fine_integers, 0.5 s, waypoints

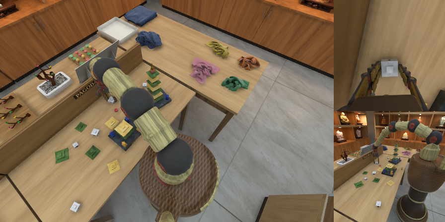R 708 -308 808, -1 0 -100, -99 -14 1, 56. Base. Camera 11 127 1832, 21 -45 -87, -90 -43 1
70823,-30772,80776,23742,-20554,-136,5585,0,0,0

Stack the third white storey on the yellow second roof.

70838,-30725,80811,23749,-20569,-125,3924,7,12,2
